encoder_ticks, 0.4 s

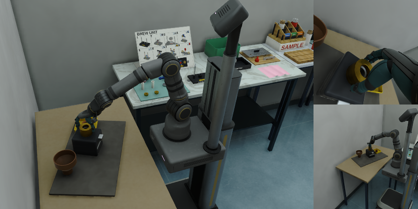R joints -10 9 -11 111 -37 37 66, 507 -64 146, -1 0 -100, 75 -66 -1, 67, tips 13 0 104, 20 79 105, 5 79 105. Torso joints 509. Base. Camera 590 1037 1063, -30 -75 -59, -94 35 3
1938,2150,1924,3308,1626,2473,2798,67,13,0,104,20,79,105,5,79,105,509,0,0,2048

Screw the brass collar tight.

2197,2123,2058,3341,2219,2323,1794,66,13,0,104,20,79,105,5,79,105,509,0,0,2048
